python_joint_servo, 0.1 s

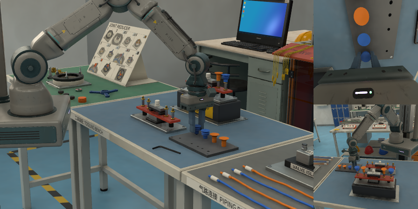R joints -14 50 -27 91 28 46 36, 623 -48 33, 0 -1 -100, -88 -48 1, 27. Torso joints 506. Base. Camera 357 -1750 591, 7 96 -27, 100 -8 0
arm.servo_j([-0.237, 0.868, -0.470, 1.594, 0.486, 0.797, 0.636])
arm.gripper.move(0.027)
torso.move(0.506)
base.move(0.000, 0.000, 0.000)

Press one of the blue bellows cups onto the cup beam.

arm.servo_j([-0.256, 0.829, -0.486, 1.599, 0.468, 0.828, 0.653])
arm.gripper.move(0.016)
